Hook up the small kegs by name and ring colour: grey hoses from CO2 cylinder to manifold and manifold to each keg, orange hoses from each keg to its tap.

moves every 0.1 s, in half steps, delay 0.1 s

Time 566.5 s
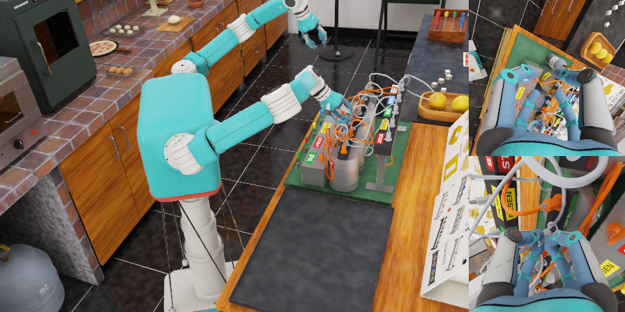C536 R575734603563576487461546580005t500485621i505500617m500504616r486500622e513677546 L559695686542591505558469576036t500525623i525500623m500475624r475500623e485685717

R509500490
R516498485
R519498482
R517498483
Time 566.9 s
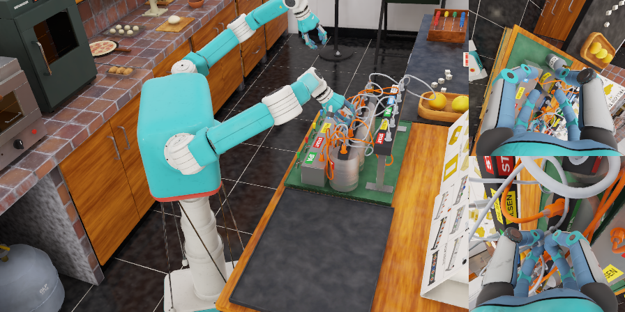C536 R577735601563576487461546580005t500485621i505500617m500504616r486500622e514678544 L559695686542591505558469576036t500525623i525500623m500475624r475500623e485685717

R509498490t500526482i476500479m500476480r535500470
Rt500525482i477500480m500477480r535500471
R492494506t500524484i478500482m500478482r533500473
R482494514
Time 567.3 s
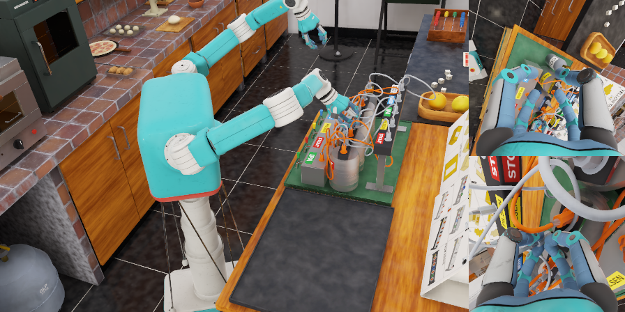C536 R580735599563576487461546580005t500485621i505500617m500504616r486500622e514679543 L560696686541591505558469576036t500525623i525500623m500475624r475500623e485685717

R480496514
R484496512
R491498508
R495498503
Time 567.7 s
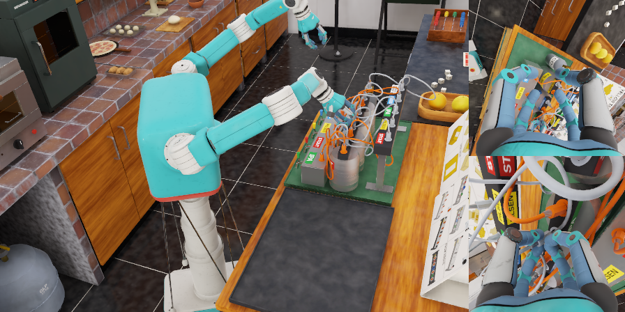C536 R577734602563576487461546580006t500485621i505500617m500504616r486500622e514678545 L559695686542591505558469576036t500525623i525500623m500475624r475500623e485685717

hold
hold
R493496499
R489494498
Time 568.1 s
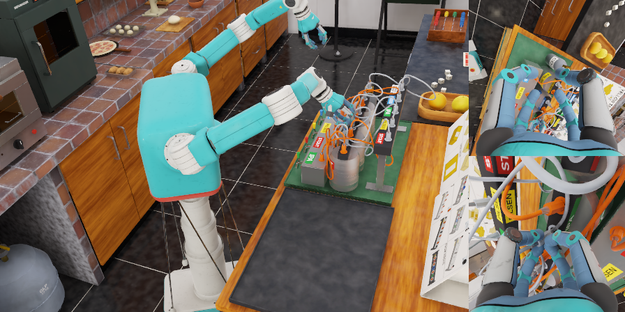C536 R576734602563576487461546580006t500485621i505500617m500504616r486500622e514678545 L559695686541591505558469576036t500525623i525500623m500475624r475500623e485685717

R486496498
R486500498
R489502498
R496502499
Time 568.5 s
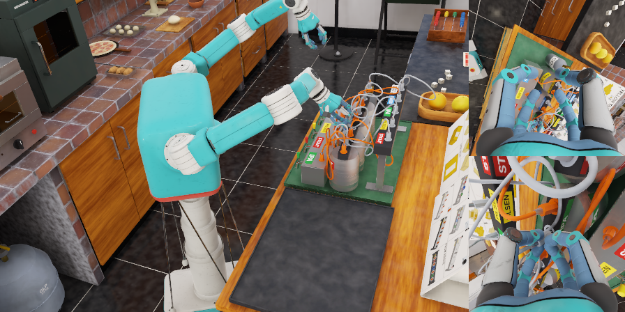C536 R573735602563576487461546580006t500485621i505500617m500504616r486500622e513677544 L559695686542591505558469576036t500525623i525500623m500475624r475500623e485685717

R502500494
R507500493
R512498489
R516496488
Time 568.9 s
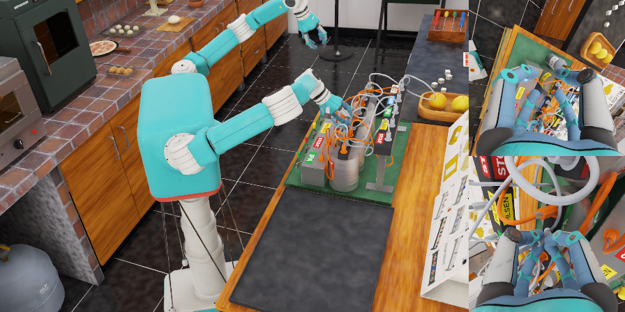C536 R575735600563576487461546580006t500485621i505500617m500504616r486500622e514677543 L559695686542591505558469576036t500525623i525500623m500475624r475500623e485685717

R519496488
R518498492
R511498494
R501496499
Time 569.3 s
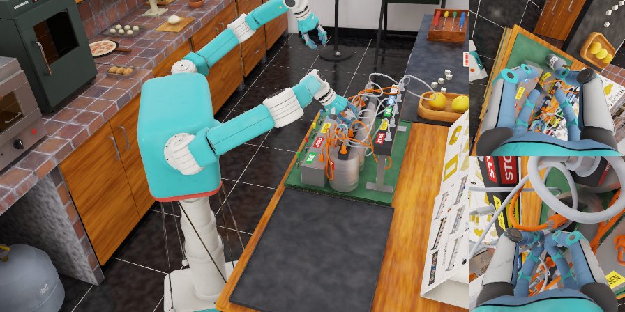C536 R579735599563576487461546580006t500485621i505500617m500504616r486500622e514678542 L559695686542591505558469576036t500525623i525500623m500475624r475500623e485685717

R495494503
R489494509
R487494515
R485496516
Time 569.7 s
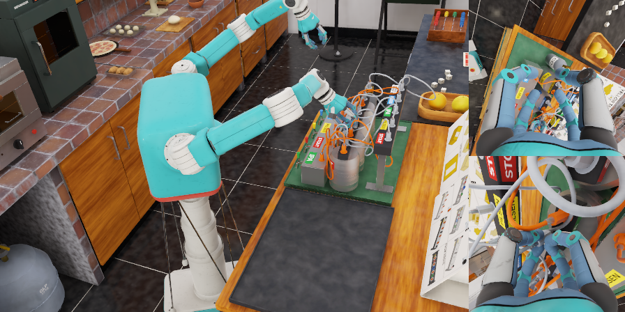C536 R577735600563576487461546580006t500485621i505500617m500504616r486500622e514678544 L559695686541591505558469576036t500525623i525500623m500475624r475500623e485685717

R489496512
hold
hold
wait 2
R497498500
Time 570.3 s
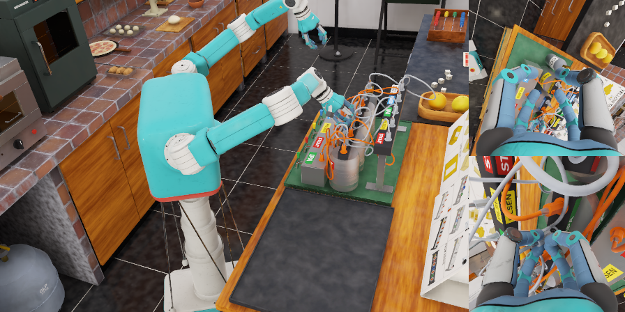C536 R576735602563576487461546580006t500485621i505500617m500504616r486500622e514678545 L559695686541591505558469576036t500525623i525500623m500475624r475500623e485685717

R499502501
R499506501
R499508499
R497508497
R497512497t500527480i474500477m500475477r537500467
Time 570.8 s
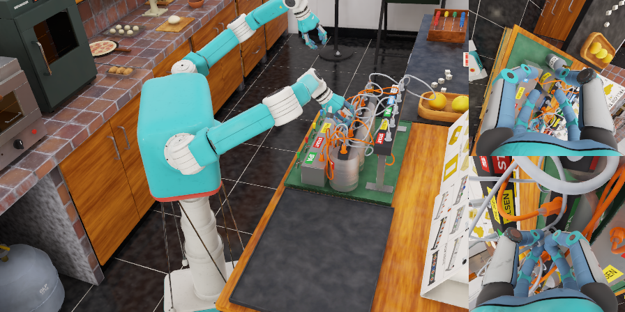C536 R576736602564576487461546580005t500485621i505500617m500504616r486500622e514679545 L559695686542591505558469576036t500525623i525500623m500475624r475500623e485685717

R499514499t500530476i471500471m500472472r539500461
Rt500532473i469500467m500469467r541500456
hold
hold
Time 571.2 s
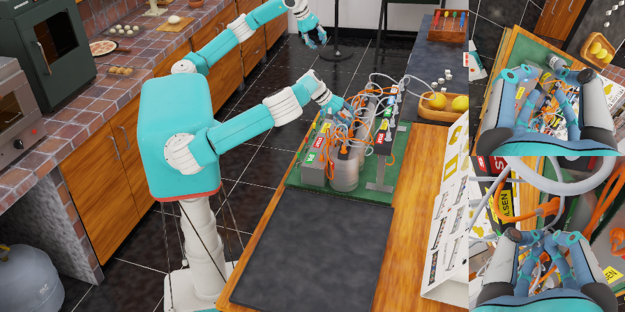C536 R576737602564576487462546580005t500486621i505500617m500504616r486500621e514679545 L559695686542591505558469576036t500525623i525500623m500475624r475500623e485685717

R500516497
R500522497
R498526496e502506504
R500530497
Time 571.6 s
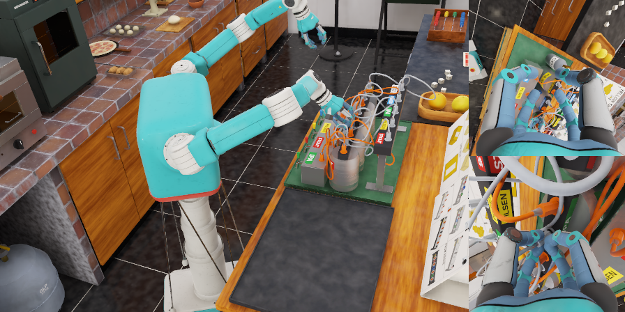C536 R576737602565575487462547580005t500486621i505500617m500504616r486500621e514680545 L559695686542591505558469576036t500525623i525500623m500475624r475500623e485685717

R501534496
R500530497
R500532497
R500528497
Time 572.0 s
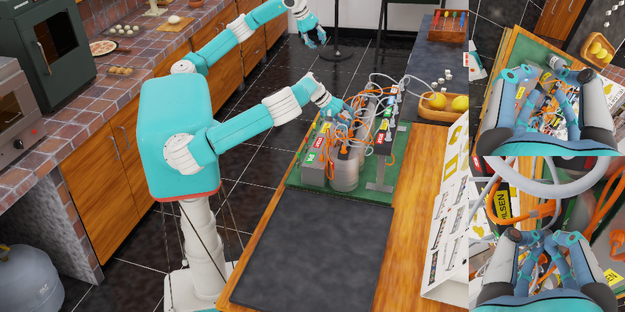C536 R576738602565574487463547580005t500486621i505500617m500504616r486500621e514679546 L559695686542591505558469576036t500525623i525500623m500475624r475500623e485685717

R500518497
R500506497
R500498497
R499492499
R499492499
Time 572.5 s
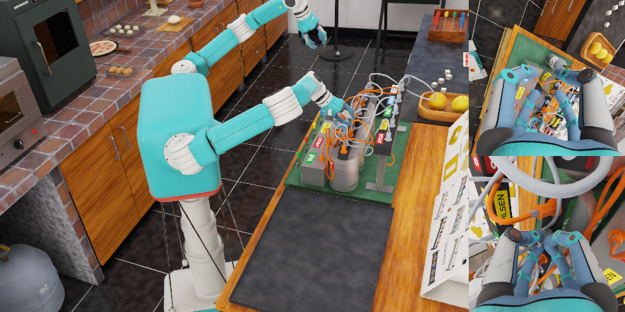C536 R576738602564576487461546580005t500486621i505500617m500504616r486500621e514679545 L559696686541591505558469576036t500525623i525500623m500475624r475500623e485685717

Rt500530476i471500470m500471471r540500460
Rt500530475i470500469m500470470r540500459
Rt500532473i469500467m500469467r541500456
hold
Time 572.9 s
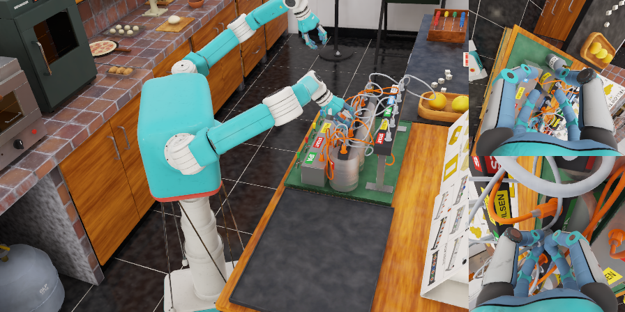C536 R576738602563576487461546580005t500486621i505500617m500504616r486500621e514679545 L560695686541591505558469576036t500525623i525500623m500475624r475500623e485685717

hold
Rt500529477i472500472m500472472r539500462
Rt500516490i487500490m500487491r524500483
R499492499t500497500i510500504m500511504r499500499
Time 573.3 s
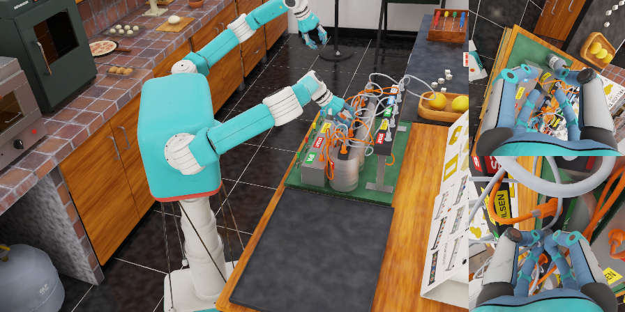C536 R576738602563576487461546580005t500486621i505500617m500504616r486500621e514679545 L560695686541591505558469576036t500525623i525500623m500475624r475500623e485685717

Rt500490502i520500506m500520507r489500502
Rt500489502r488500501
Rt500490502m500514504r488500502
Rt500497500r495500500
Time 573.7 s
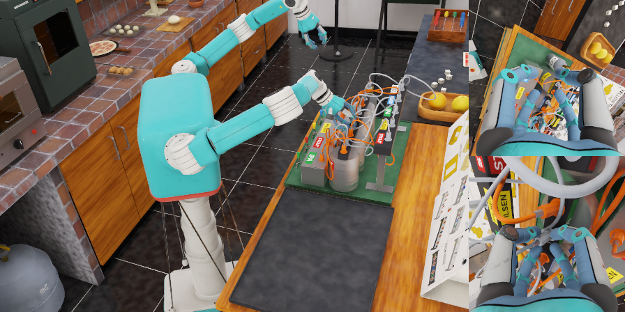C536 R576737602564576487461546580031t500476623i521500622m500520622r477500623e514679545 L559695686542591505558469576036t500525623i525500623m500475624r475500623e485685717

Ri502500501r499500500
Rt500502500m500501500r502500500
R497498500
R497496500i502500501
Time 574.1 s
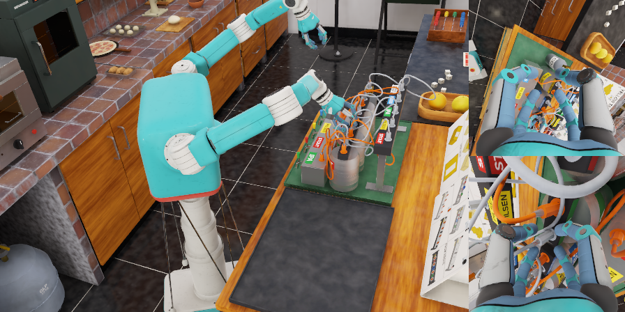C536 R576737602563576487461546580037t500475623i523500623m500525623r474500623e514679545 L559695686542591505558469576036t500525623i525500623m500475624r475500623e485685717

R497494500
R487484502
R472470505i501500500
R455448508
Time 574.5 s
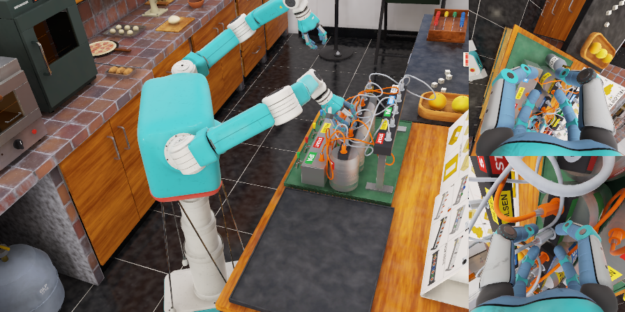C536 R575735602563576487461546580036t500475623i525500623m500524623r475500623e513676545 L560696686541591505558469576036t500525623i525500623m500475624r475500623e485685717

R438428512
R429414514500502500500
R426406512
R437410492
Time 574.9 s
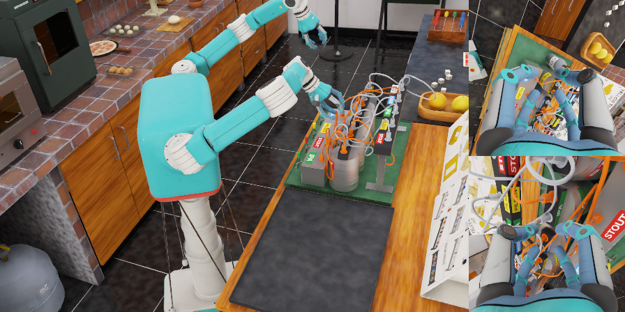C536 R563722605563576487461546580036t500475623i525500623m500524623r475500623e509668544 L559695686541591505558469576036t500525623i525500623m500475624r475500623e485685717

R459418459
R482434439
R496454438e482474442
R502474456
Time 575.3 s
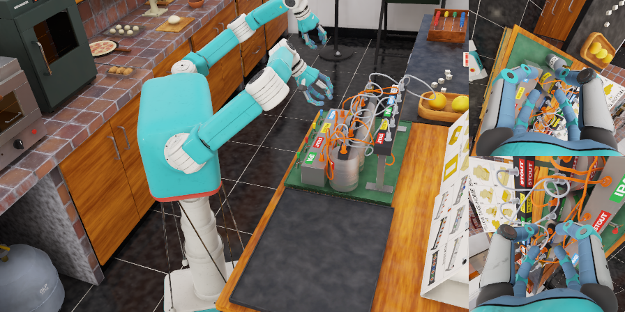C536 R554703596563576487462546580036t500475623i525500623m500525623r475500623e503657532 L559695686541591505558469576036t500525623i525500623m500475624r475500623e485685717

R500486482
hold
hold
hold
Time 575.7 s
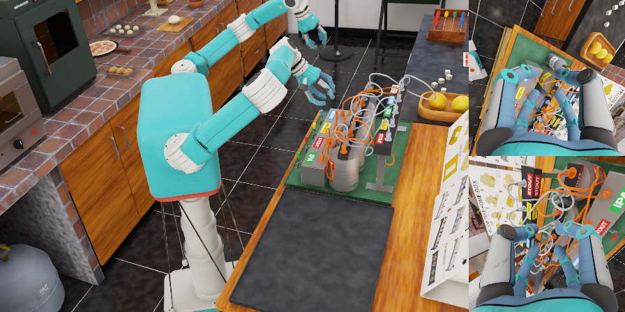C536 R554701592563576487461546580036t500475623i525500623m500525623r475500623e502656530 L559696686541591505558469576036t500525623i525500623m500475624r475500623e485685717

hold
hold
hold
hold
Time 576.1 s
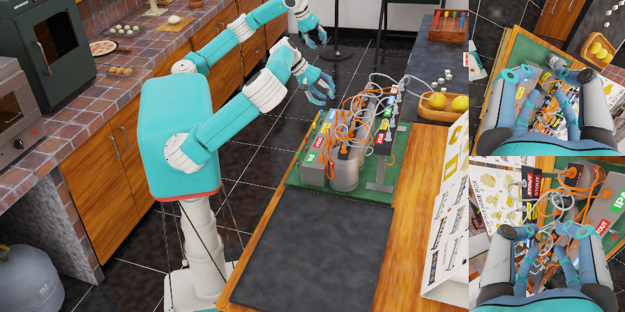C536 R554701592563576487462546580036t500475623i525500623m500525623r475500623e502656530 L559695686542591505558469576036t500525623i525500623m500475624r475500623e485685717

hold
hold
hold
hold
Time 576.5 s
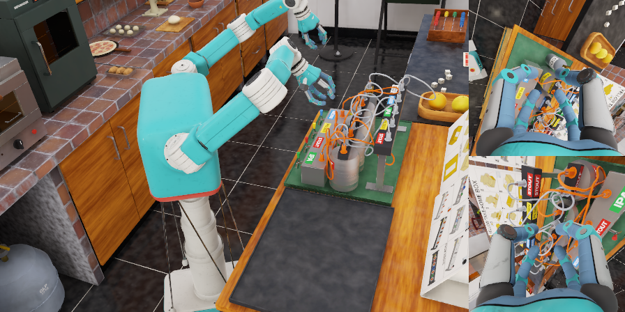C536 R554701592563576487462546580036t500475623i525500623m500525623r475500623e502656530 L559695686542591505558469576036t500525623i525500623m500475624r475500623e485685717

hold
hold
hold
hold
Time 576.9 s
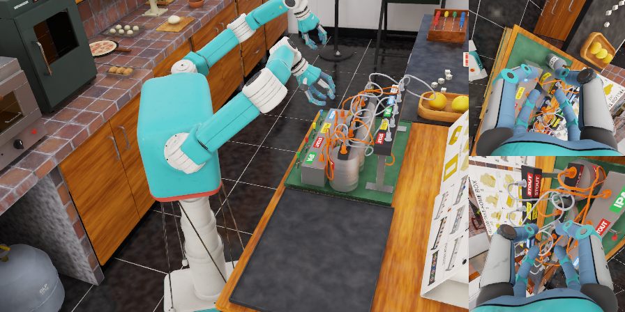C536 R554701592563576487462546580036t500475623i525500623m500525623r475500623e502656530 L559695686542591505558469576036t500525623i525500623m500475624r475500623e485685717

hold
hold
hold
hold
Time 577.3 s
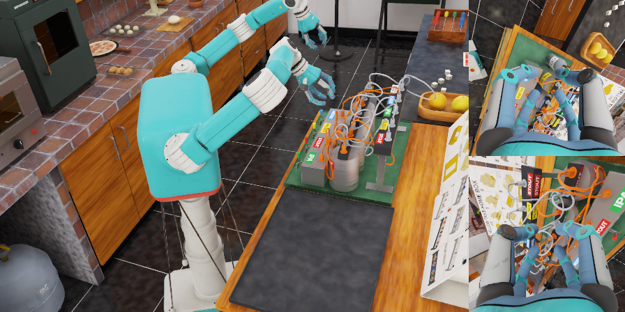C536 R554701592563576487462546580036t500475623i525500623m500525623r475500623e502656530 L559695686542591505558469576036t500525623i525500623m500475624r475500623e485685717

done
